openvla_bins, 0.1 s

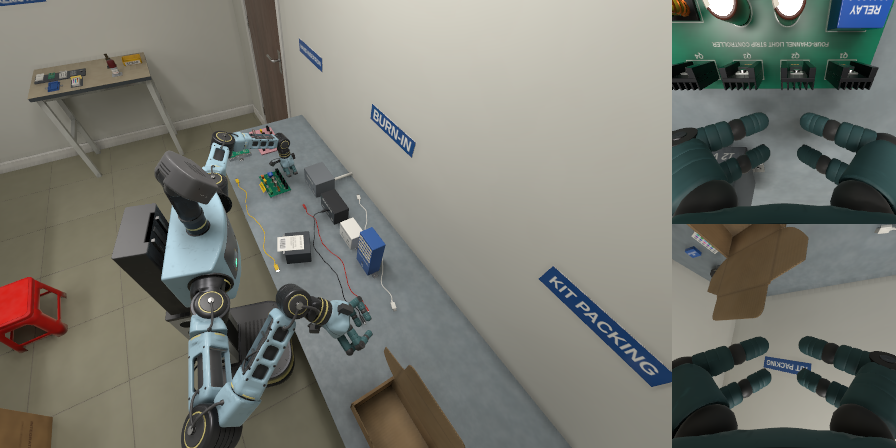R 82 268 752, 80 44 40, 1 -68 73, 25, tips 19 -20 109, 19 20 109, -19 20 109, -19 -20 109. L -253 -277 1649, 7 59 81, -46 -70 55, 26, tips 19 21 109, 19 -21 109, -19 -21 109, -19 21 109. Base. Camera 1146, 2 -63 -78

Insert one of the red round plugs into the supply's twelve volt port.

128 128 128 128 128 128 57 128 128 128 128 128 128 128 128 128 128 128 128 128 128 128 128 128 128 59 128 128 128 128 128 128 128 128 128 128 128 128 128 128 128
